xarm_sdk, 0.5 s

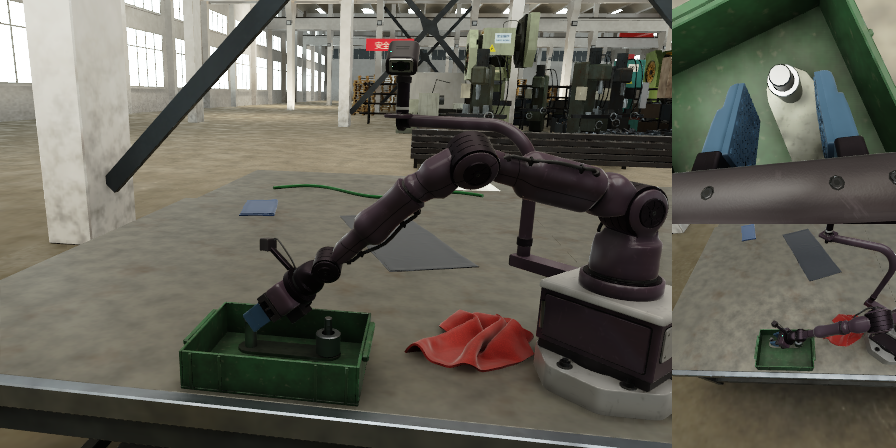R 451 -435 849, 37 -66 -66, -87 -49 0, 42. Camera 906 404 1259, -58 -78 -24, -80 59 2
arm.set_servo_cartesian([451.2, -434.8, 848.6, 179.7, -48.7, -60.3])
arm.set_gripper_position(377)

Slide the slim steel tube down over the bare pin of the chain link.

arm.set_servo_cartesian([435.3, -406.4, 937.2, 179.6, -48.6, -60.3])
